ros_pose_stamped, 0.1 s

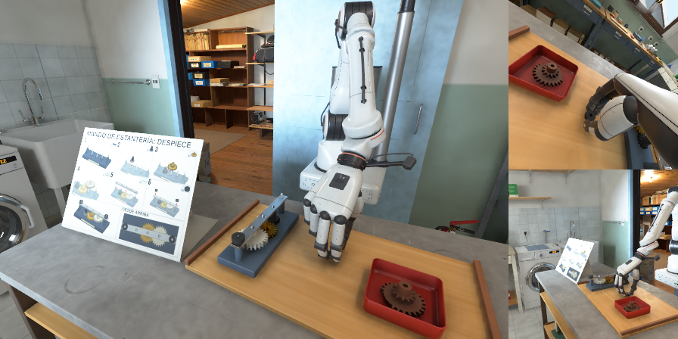R 577 129 893, 0 0 -100, 98 -20 0, 21, tips 22 45 176, 33 87 178, 9 87 178, -14 57 91, -30 56 82. Base. Camera 1104 210 1306, -80 -46 -38, -49 87 -2
pose: {position: {x: 0.5766, y: 0.1289, z: 0.8929}, orientation: {x: -0.775, y: -0.632, z: 0.000, w: 0.002}}
gripper: {position: 0.0215}
thumb: {thumb_x: 0.0220, thumb_y: 0.0446, thumb_z: 0.1761}
index: {index_x: 0.0334, index_y: 0.0874, index_z: 0.1778}
middle: {middle_x: 0.0088, middle_y: 0.0874, middle_z: 0.1779}
ring: {ring_x: -0.0137, ring_y: 0.0570, ring_z: 0.0910}
little: {little_x: -0.0299, little_y: 0.0555, little_z: 0.0819}
base: {forward: 0.0000, left: 0.0000, turn_left: 0.000}

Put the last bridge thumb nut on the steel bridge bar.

pose: {position: {x: 0.5762, y: 0.1288, z: 0.8971}, orientation: {x: -0.776, y: -0.631, z: -0.001, w: 0.002}}
gripper: {position: 0.0065}
thumb: {thumb_x: 0.0227, thumb_y: 0.0547, thumb_z: 0.1735}
index: {index_x: 0.0328, index_y: 0.0832, index_z: 0.1769}
middle: {middle_x: 0.0084, middle_y: 0.0808, middle_z: 0.1754}
ring: {ring_x: -0.0137, ring_y: 0.0570, ring_z: 0.0871}
little: {little_x: -0.0290, little_y: 0.0567, little_z: 0.0780}
base: {forward: 0.0002, left: 0.0001, turn_left: 0.000}
